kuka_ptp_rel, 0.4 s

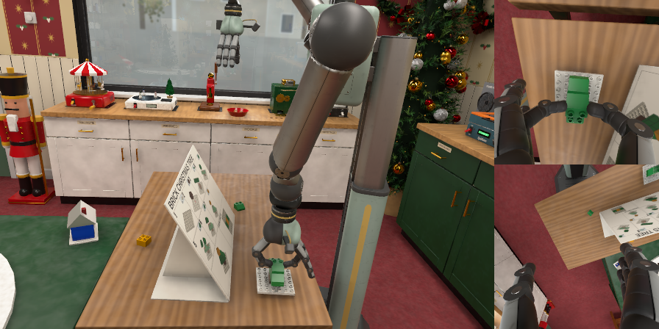R joints 138 19 -106 114 -71 42 97, 410 -37 526, 0 0 -100, 0 100 0, 126, tips 0 -75 145, 23 74 147, 0 74 147, -23 74 147. L joints 39 97 -113 124 -18 -27 -69, 125 448 68, 0 -1 -100, 96 27 0, 25, tips 0 23 128, 23 -82 143, 0 -20 130, -23 -82 143. Torso joints 864. Base. Camera 64 1168 621, 20 -91 -36, -97 -24 6

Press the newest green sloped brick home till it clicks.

R: PTP_REL {A1 -0.01, A2 -0.06, A3 -0.05, A4 -0.12, A5 -0.01, A6 0.03, A7 -0.09}
L: PTP_REL {A1 0.39, A2 0.30, A3 0.27, A4 0.20, A5 -1.06, A6 0.30, A7 -0.11}
L: GRIP(11.0)
L: SET_index({index_x 0.0, index_y 1.6, index_z 0.2})
L: SET_ring({ring_x 0.0, ring_y 2.3, ring_z 0.0})
